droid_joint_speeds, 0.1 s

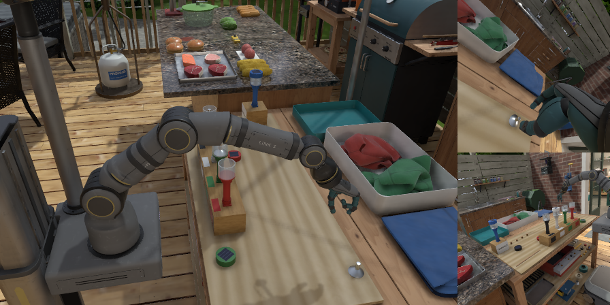R joints 8 40 -2 67 -4 36 9, 659 -95 200, -1 0 -100, 96 -27 -1, 17, tips 13 19 104, 12 60 105, 5 37 62. Torso joints 532. Base. Camera 225 -769 872, 16 82 -55, 98 -19 0

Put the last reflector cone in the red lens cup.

[0.26, 1.01, 0.11, -1.20, 0.10, 0.19, -0.28, 0.79, 0.000, 0.000, 0.000, 0.000, 0.000, 0.000, 0.000, 0.000, 0.000, 0.000, 0.000, 0.000, 0.00]
